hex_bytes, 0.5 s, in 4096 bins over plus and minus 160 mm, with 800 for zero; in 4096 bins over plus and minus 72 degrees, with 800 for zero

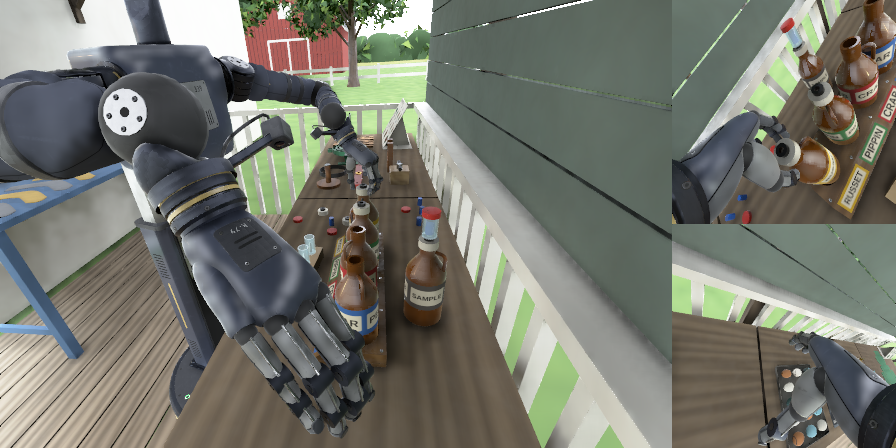R -51 235 193, 0 100 0, 76 0 -65, 96, tips 15 -26 115, 21 120 115, 4 120 116, -13 121 113, -28 116 93. L 56 352 855, 0 100 0, -79 0 61, 50, tips 15 -15 125, 24 -79 125, 7 -79 125, -10 -41 66, -21 -39 60. Base. Camera 583, -3 48 88, 100 6 0

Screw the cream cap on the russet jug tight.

8008008008008008000008008008008008008008008008008008008008008008007F97F37F47FD80C53180F8017F58007FF80F80080080E800800800800800800800800800800
